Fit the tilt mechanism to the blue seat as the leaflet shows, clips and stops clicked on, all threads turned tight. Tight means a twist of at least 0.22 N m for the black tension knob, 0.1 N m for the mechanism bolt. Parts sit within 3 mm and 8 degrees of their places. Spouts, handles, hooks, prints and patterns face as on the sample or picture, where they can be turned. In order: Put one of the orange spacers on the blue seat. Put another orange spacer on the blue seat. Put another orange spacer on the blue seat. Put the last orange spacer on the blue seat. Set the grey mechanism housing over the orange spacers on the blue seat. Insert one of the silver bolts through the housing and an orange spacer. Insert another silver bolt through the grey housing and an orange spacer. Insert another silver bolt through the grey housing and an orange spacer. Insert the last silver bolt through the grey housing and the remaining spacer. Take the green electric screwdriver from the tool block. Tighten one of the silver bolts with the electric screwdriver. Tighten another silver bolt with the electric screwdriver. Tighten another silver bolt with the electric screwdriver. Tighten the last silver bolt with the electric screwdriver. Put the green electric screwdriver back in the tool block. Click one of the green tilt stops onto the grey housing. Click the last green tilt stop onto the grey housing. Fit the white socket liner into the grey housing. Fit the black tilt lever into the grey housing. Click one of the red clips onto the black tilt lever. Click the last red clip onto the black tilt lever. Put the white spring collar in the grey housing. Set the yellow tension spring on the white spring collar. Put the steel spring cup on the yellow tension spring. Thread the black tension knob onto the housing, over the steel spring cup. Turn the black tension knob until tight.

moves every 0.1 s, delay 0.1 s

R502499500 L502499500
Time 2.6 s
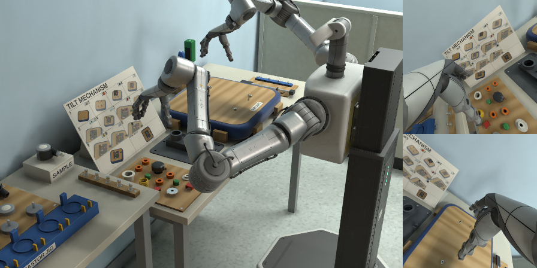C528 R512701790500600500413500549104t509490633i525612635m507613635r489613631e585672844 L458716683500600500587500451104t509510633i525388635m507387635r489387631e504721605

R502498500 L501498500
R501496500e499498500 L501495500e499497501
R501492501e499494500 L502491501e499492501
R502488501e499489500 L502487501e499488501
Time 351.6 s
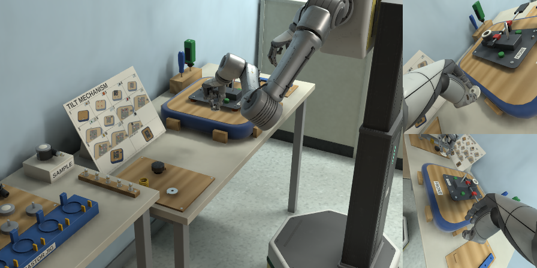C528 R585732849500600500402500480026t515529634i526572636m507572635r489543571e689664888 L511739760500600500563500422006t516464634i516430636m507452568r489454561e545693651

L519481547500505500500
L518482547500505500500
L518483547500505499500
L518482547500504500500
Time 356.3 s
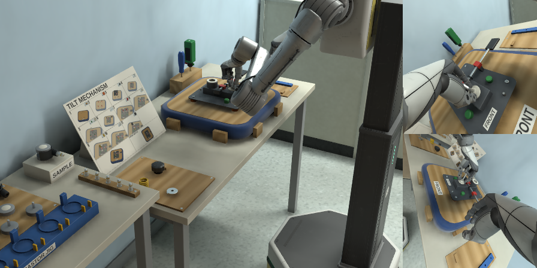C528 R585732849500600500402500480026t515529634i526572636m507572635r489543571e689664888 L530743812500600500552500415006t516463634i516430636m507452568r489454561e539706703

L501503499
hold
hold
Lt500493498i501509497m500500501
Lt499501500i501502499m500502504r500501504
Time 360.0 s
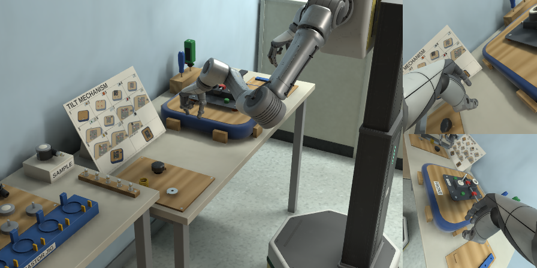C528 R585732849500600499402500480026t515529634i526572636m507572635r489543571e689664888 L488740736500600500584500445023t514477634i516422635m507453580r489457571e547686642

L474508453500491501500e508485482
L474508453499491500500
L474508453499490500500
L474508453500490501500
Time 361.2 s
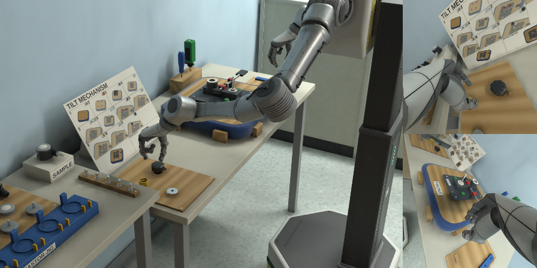C528 R584732849500600500402500480026t515529634i526572636m507572635r489543571e689664888 L454751676501600500598499482023t514477634i516422635m507453580r489457571e551673628

L488511476
L494510487
L499510495499499500500
L500510499
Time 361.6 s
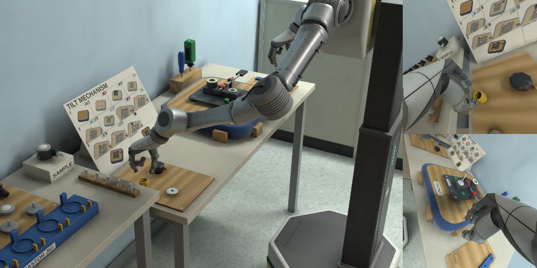C528 R584732849500600500402500480026t515529634i526572636m507572635r489543571e689664888 L448756664500600501599500484023t514477634i516422635m507453580r489457571e549673630

L501508501
L501504500
hold
hold
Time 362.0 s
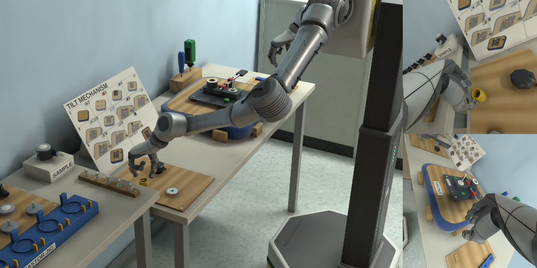C528 R584732849500600500402500480026t515529634i526572636m507572635r489543571e689664888 L447760664501600500599499485023t514477634i516422635m507453580r489457571e549675631

hold
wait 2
L502498502
hold
hold
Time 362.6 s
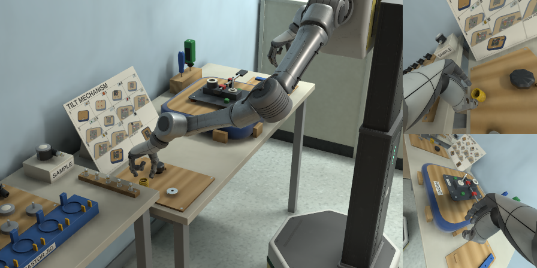C528 R584732849500600500402500480026t515529634i526572636m507572635r489543571e689664888 L448760664500600500599500485023t514477634i516422635m507453580r489457571e549676631

hold
L500503501
L500507501
L500511501
L500513500
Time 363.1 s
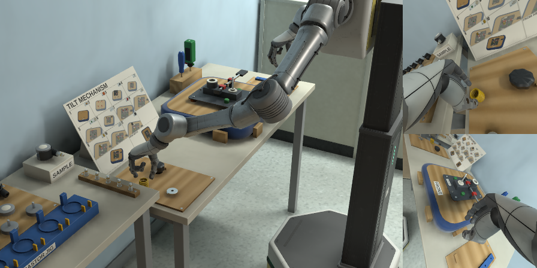C528 R584732849500600500402500480026t515529634i526572636m507572635r489543571e689664888 L447761665501600500599499485023t514477634i516422635m507453580r489457571e549677632

L501511501
L501507500
L501502500
L501500500
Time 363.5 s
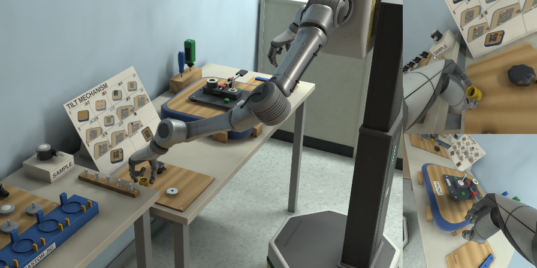C528 R584732849500600500402500480026t515529634i526572636m507572635r489543571e689664888 L447766665501600500599499485023t514477634i516422635m507453580r489457571e548680635

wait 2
Lt500498500i500501500
Lt501495500i500505500
Lt501495500
Lt501495500i500505500
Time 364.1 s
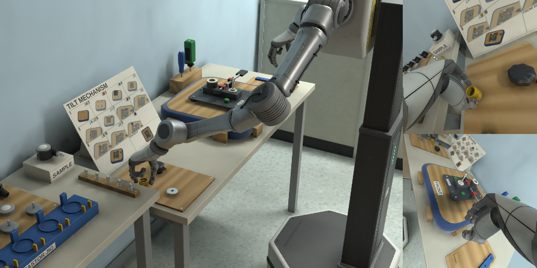C528 R584732849500600500402500480026t515529634i526572636m507572635r489543571e689664888 L447767665500600500599500485020t514475634i516423635m507453580r489457571e548680635

Lt501495500i500505500
Lt500498499i500502499
Lt500494498i500506498m500500499r500500499
Lt501490497i501510497m500500496r500500497
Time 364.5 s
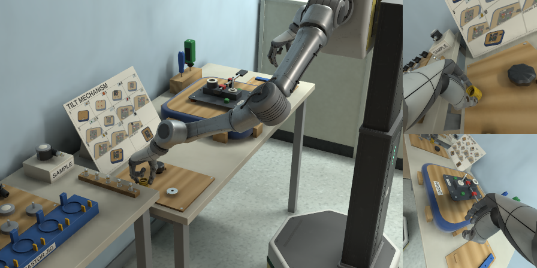C528 R584732849500600500402500480026t515529634i526572636m507572635r489543571e689664888 L447767665500600500599500485016t515472635i516426636m507453580r489457571e549680635

Lt501489498i502511498
L501495500t501489498m500500497r500500497
L501491501t500490498i501510498m500500497r500500497
L502488502t501490497m500500497r500500497
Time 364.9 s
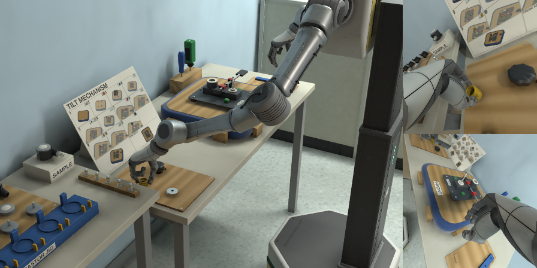C528 R584732849500600500402500480026t515529634i526572636m507572635r489543571e689664888 L447766665500600500599500485014t515471634i517427635m507453576r489457568e549680635

L505487506t501490497m500500497r500500497
L511485516500501500500t500490497m500500497r500499497
L517483527500502500500t500490498m500500497r500499497
L522482538500503500500t500490498m500500497
